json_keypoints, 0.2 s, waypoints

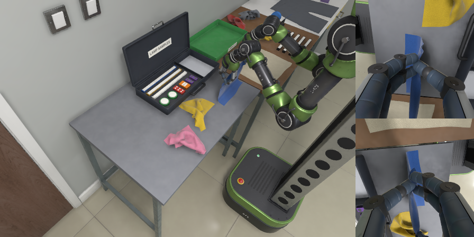R 475 -113 978, -4 0 -100, -100 -2 4, 0, tips 0 -8 145, 12 2 146, -12 3 146. L 474 86 951, -3 0 -100, 100 1 -3, 0, tips 0 6 145, 12 -3 146, -12 -2 147. Base. Camera 115 1000 1761, 37 -52 -77, -77 -63 5
{"right": {"points": [480.4, -112.8, 1098.1, 485.4, -112.7, 977.8, 465.4, -113.1, 978.6], "thumb": [0.0, -7.5, 144.9], "index": [11.5, 2.2, 146.5], "middle": [-11.5, 3.2, 146.3]}, "left": {"points": [477.4, 86.5, 1071.3, 483.5, 86.5, 951.0, 463.5, 86.3, 951.7], "thumb": [0.0, 6.0, 144.9], "index": [11.5, -3.5, 146.2], "middle": [-11.5, -2.3, 147.0]}, "base": [0.0, 0.0, 0.000]}

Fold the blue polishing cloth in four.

{"right": {"points": [499.2, -112.8, 1079.4, 504.7, -112.6, 959.1, 484.8, -113.0, 959.8], "thumb": [0.0, 15.5, 132.2], "index": [11.5, -16.8, 136.2], "middle": [-11.5, -14.5, 136.6]}, "left": {"points": [496.2, 86.8, 1052.2, 502.7, 86.7, 931.9, 482.7, 86.4, 932.5], "thumb": [0.0, -16.9, 131.6], "index": [11.5, 13.8, 136.9], "middle": [-11.5, 17.6, 136.4]}}
